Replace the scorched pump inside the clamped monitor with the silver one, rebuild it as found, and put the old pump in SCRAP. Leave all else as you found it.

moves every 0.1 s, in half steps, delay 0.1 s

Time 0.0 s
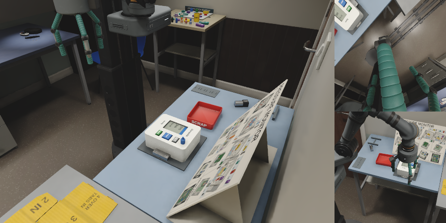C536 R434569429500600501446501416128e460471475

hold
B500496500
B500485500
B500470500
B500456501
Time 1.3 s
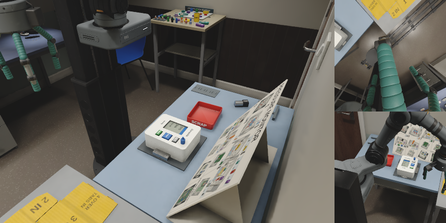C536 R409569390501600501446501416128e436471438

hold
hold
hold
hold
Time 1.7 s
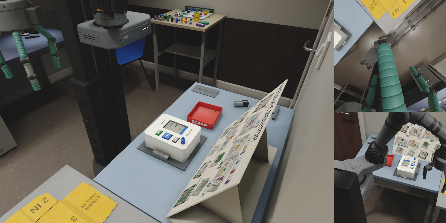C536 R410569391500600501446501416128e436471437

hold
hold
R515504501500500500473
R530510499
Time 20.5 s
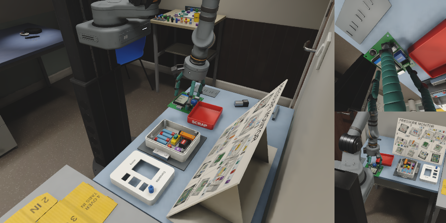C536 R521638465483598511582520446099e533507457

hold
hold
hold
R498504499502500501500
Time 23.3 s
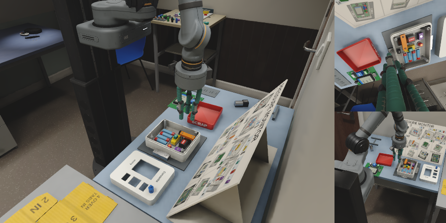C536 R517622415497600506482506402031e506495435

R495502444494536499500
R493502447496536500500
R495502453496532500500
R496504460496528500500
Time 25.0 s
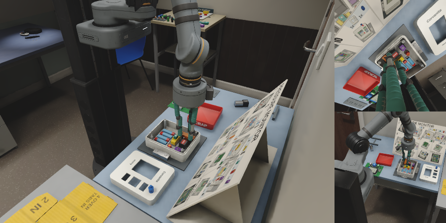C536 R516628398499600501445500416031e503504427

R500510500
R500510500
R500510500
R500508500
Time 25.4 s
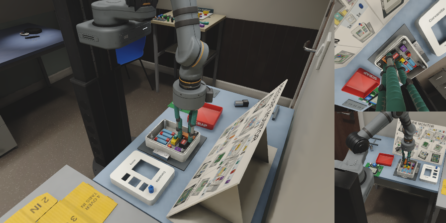C536 R516630398499600501445500416031e504506426

hold
hold
R500500500500500500477
hold
hold
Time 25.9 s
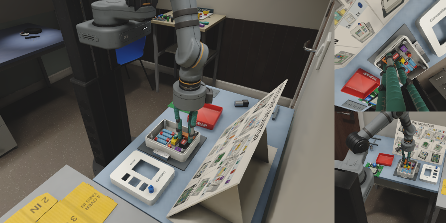C536 R516630398499600501445500416031e504506426

hold
hold
hold
hold
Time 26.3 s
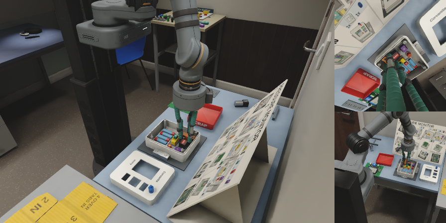C536 R516630398499600501445500416025e504506426

hold
hold
hold
R499488497
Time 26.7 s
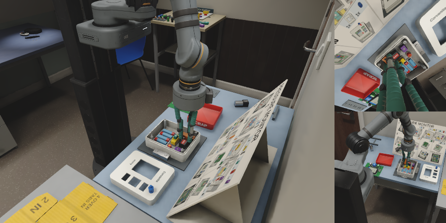C536 R516630398499600501445500416024e504506426

R501474498
R499460502
R498452508
R492466532
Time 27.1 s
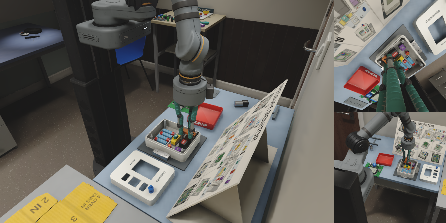C536 R516624398499600500445500416024e503503428

R489484557
R484496579
R481498594
R478500599
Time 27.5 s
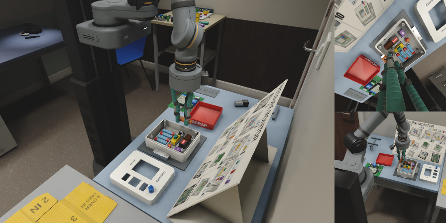C536 R513621412499600500445500416024e502495435

R479504597
R482520587
R484538570
R490556542
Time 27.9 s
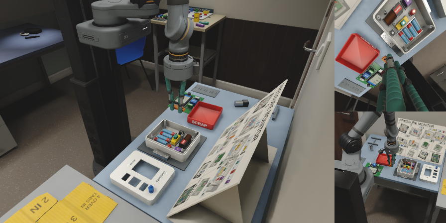C536 R508624432499600500445500416024e503492444

R495566518
R499556506
R500538500
R501522498
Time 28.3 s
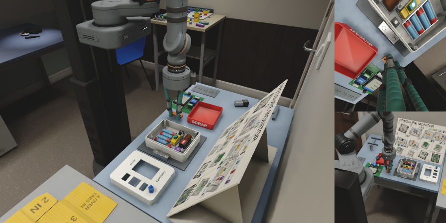C536 R508636436499600501445500416024e505503444

R500514500
R501508498
R500502500500500500515
hold
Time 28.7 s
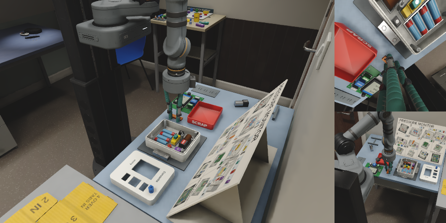C536 R507639436499600501445500416024e505507444

R500502500
hold
hold
hold
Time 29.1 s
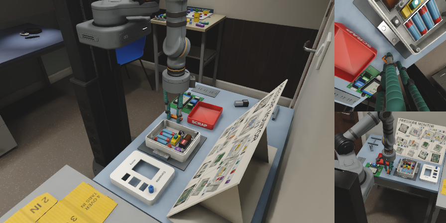C536 R507638436499600500445500416038e504507444

hold
hold
R500490500500500500493
R501474498
R502452496
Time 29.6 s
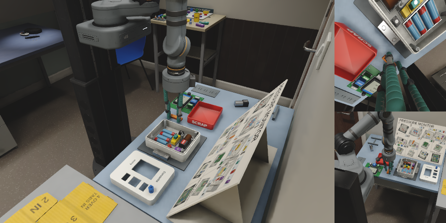C536 R507637436499600500445500416035e504506444

R501436494500504500500
R503436477500516500500
R505446460502528501500
R505468451503534499500
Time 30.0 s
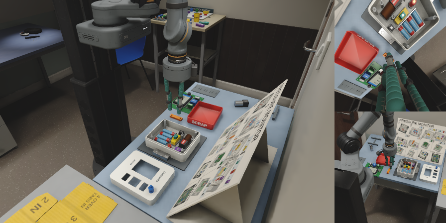C536 R508624433499600500439499421033e504494444

R505486446501536498500
R504496448500536500500
R506498449500534500500
R506500449498534499500
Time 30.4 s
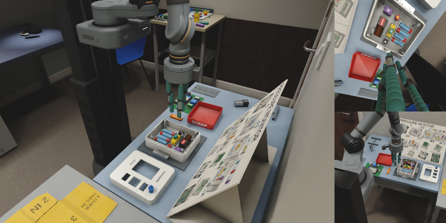C536 R509621421499600501420500440033e502492440

R504500448498536499500
R503500450500536500500
R505500451500534500500
R506500449498534499500
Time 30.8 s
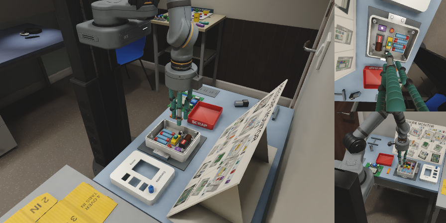C536 R510621410499600501407499464032e501495435

R504500448498536499500
R504500448498534499500
R505502451498532499500
R504510457500530500500
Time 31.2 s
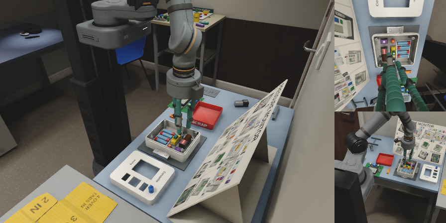C536 R511621399499600501401499489032e500499430

R505520464500526500500
R502524479498516499500
R500524491
R499514497
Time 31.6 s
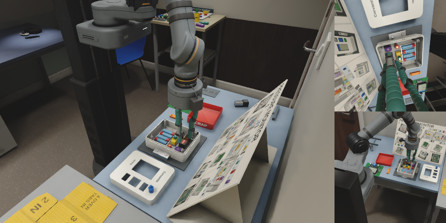C536 R512625393499600501400499505033e500504425

hold
hold
hold
R500502500
R500506500
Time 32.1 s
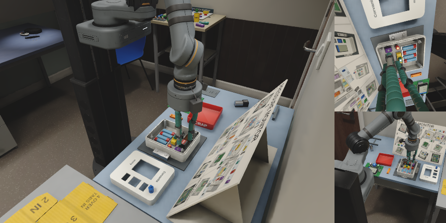C536 R512626392499600501400499505033e500505425

R500508500
R501510498
R501510498
R500508500
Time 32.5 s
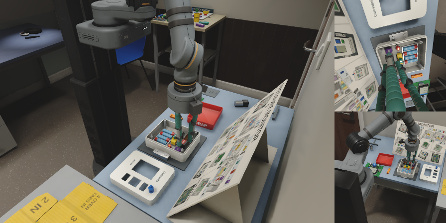C536 R512628392499600501400499505033e500507424

R501508503
R501510503
R500510500
R501508498
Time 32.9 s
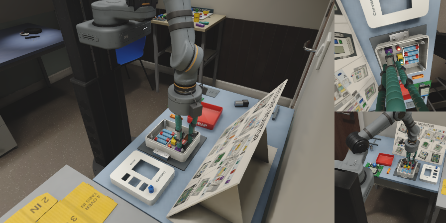C536 R512630393499600501400499505032e501508424

R500506500
hold
hold
hold
R500502500500500500476
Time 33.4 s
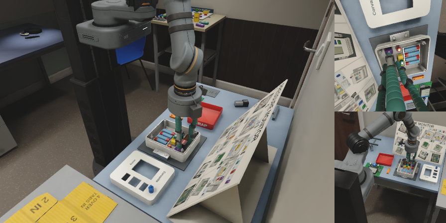C536 R512631392499600500400499505032e501509423

hold
hold
hold
hold
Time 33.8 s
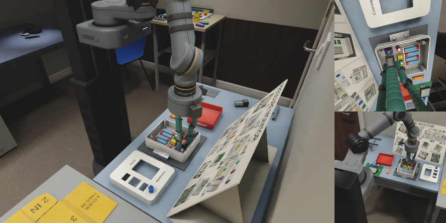C536 R512631393499600501400499505029e501509423

hold
hold
hold
hold
